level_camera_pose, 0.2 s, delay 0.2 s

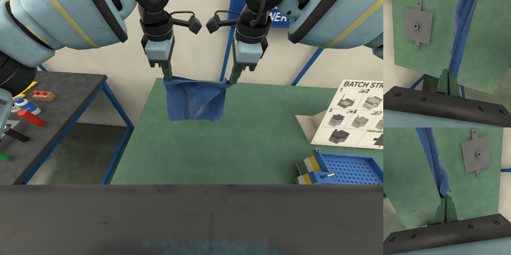R 130 233 352, 1 99 15, 9 -15 98, 2. L -74 236 372, 2 99 16, -8 16 -98, 2. Base. Head 0 54. Camera 567, 0 81 58, 100 0 0
R532558338501599515509485598002 L482559343502599516492516402002 B500500500 E500500

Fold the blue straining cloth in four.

R532559338501599515509485598003
